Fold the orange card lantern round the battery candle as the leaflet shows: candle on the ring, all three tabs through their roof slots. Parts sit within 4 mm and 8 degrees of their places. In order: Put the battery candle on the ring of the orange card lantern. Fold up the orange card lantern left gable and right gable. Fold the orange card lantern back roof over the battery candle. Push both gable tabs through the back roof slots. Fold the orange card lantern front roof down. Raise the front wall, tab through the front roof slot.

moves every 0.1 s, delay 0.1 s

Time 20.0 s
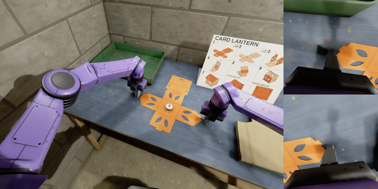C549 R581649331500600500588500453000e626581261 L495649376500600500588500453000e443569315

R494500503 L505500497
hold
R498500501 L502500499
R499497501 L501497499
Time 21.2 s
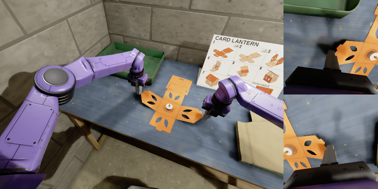C549 R578639332491599505588510454000e627579260 L499638374509599495588490454000e441565314

R481474510509500518500 L519474490490500482500
R476476513510499519500 L525476487490500481500
R471480515510499520500e502508494 L529481485489500481500
R470484516510500519500e501509496 L530484485490500481500
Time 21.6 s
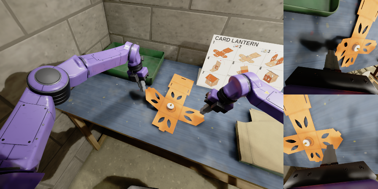C549 R572630336470594516584533457000e629579255 L505630371530594484583466456000e438565315

R468487516509500518500e499512500 L531487484491500482500
R467490516507500515500 L532490483493500485500
R467494517505500511500 L532494483494500489500
R468497517504500507500 L532497483
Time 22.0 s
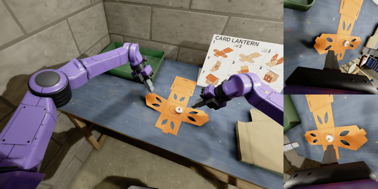C549 R561625341453585524575553461000e629582255 L516625365547584475575447461000e437569315

R468499516 L531500484
R471501514 L529501484
R474502512 L525502487
R482503510 L518502490
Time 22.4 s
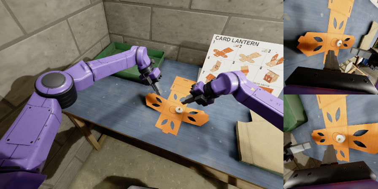C549 R550625347449582526573557463000e625584262 L526625359550582473573443462000e440570315

R491502505500501500500 L509502495
R506500498 L495500503
R519498490 L481498510
R530499484 L469500516
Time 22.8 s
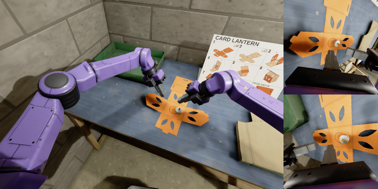C549 R548626348449582527573557462000e623585265 L529625358550582473573443462000e442570315

R536503481 L463503519
R539511480500500501500 L461511520499500499500
R539519480501499502500 L461518520499500498500
R536527481501499503500 L464528518498500497500
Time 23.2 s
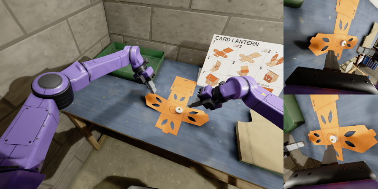C549 R560627342449582527572558462000e629583255 L517627365551582472572442462000e437571315

R533531486502500504500 L468532515499499496500
R531526506503503505500 L475526504506498498500
R529517528503505506500 L482515492514496500500
R526510545504507506500 L488505482520495502500e441484486
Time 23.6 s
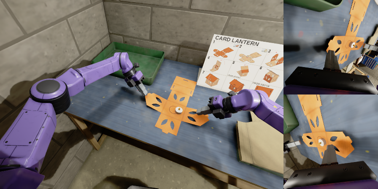C549 R572637340445578530569563463000e632584245 L506637368554581475571441462000e432577314

R522507552504507506500 L491500478521494502500
R517507556504508506500e484519533 L492500478522494502500
R512507558504507505500 L493499479522494502510
R508509559504507505500 L494500480522494502507
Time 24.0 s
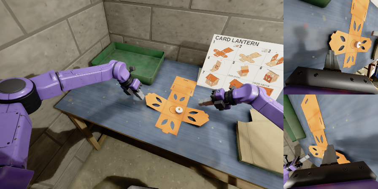C549 R579639357442572538561569461000e629588254 L502638362552585501576454453000e413571310

R504509559504506504500 L495499481521494502500
R503508557504506504500 L497500481521494502508
R502507554503506504500 L500500482521494502517
R502506546503506503500 L506501484521494502500
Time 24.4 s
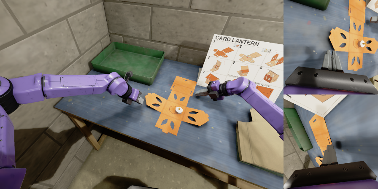C549 R582642377441567544554574460000e620594268 L501637356549583527580469449020e404565305

R501504537502505503500 L511501486522494502509
R500503523 L517502488522494502500
R500501511 L521501490522494502509
L522501491522494501500
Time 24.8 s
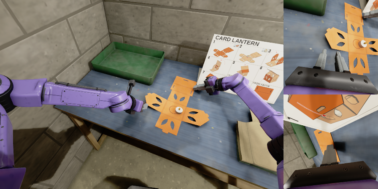C549 R582644388440564548549576459000e609595279 L504638351544574550584485449039e405563305

L521500491521494501517
L517500492518495501500
L514500494513496501500
L508499497508498500500
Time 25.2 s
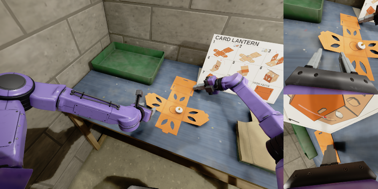C549 R582644389441564549549576459000e608595280 L511639348539561569588498452056e413567310

hold
hold
hold
hold
L506499493
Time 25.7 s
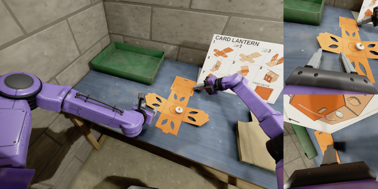C549 R582644389441564549549576459000e608595280 L513638347538558572588500453056e417568311

L513498488501499500500
L519500489
L520502494501498500500
L515502499
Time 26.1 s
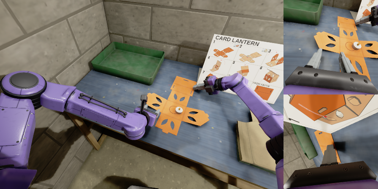C549 R582644389441564549549576459000e608595280 L516638344538557573589500454056e421568312

hold
L502500500
hold
hold
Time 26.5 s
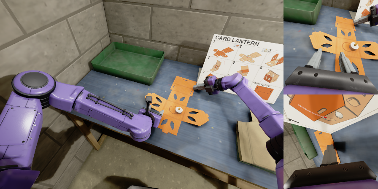C549 R582644389441564549549576459000e608595279 L520639344537557573589500455056e426568313

L501504506500500500505
L503508511
L505511515
L506512515
